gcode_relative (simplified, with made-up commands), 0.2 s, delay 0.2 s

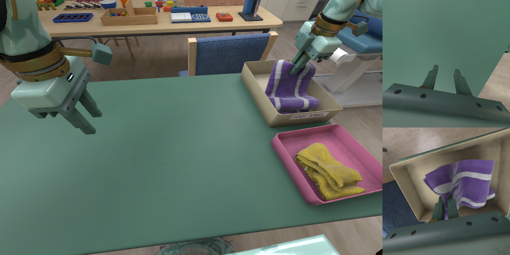R 617 -428 915, 14 1 -99, -99 3 -14, 8. L 458 175 941, 1 0 -100, -100 5 0, 38. Base. Head -9 53. Camera 227 -12 1180, 59 -9 -80, -16 -99 0

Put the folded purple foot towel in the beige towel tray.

T1 G91 G1 X20.5 Y-0.6 Z-17.5 A-0.1 B-3.2 C0.2 S4.3
